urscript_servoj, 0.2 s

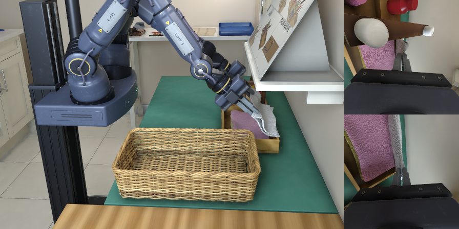R joints -8 43 -21 102 -9 -14 -91, 632 -255 127, 74 1 -67, 67 0 74, 4. L joints -63 78 -52 83 14 7 124, 631 -74 127, 74 0 -67, 67 0 74, 4. Torso joints 565. Base. Camera 536 -1430 611, -13 91 -39, 99 13 -4
servoj([-0.1311, 0.7573, -0.3647, 1.7862, -0.1591, -0.2486, -1.5833]) # right
rq_move(245) # right
servoj([-1.0963, 1.3690, -0.9056, 1.4460, 0.2518, 0.1205, 2.1691]) # left
rq_move(246) # left
set_torso([0.565])
set_base([0.000, 0.000, 0.0000])

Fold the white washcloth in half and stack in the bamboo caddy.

servoj([-0.1396, 0.7601, -0.3804, 1.8269, -0.1565, -0.2556, -1.5845]) # right
rq_move(247) # right
servoj([-1.1090, 1.3639, -0.8831, 1.4832, 0.2575, 0.1224, 2.1641]) # left
rq_move(255) # left
set_base([0.000, 0.000, 0.0005])
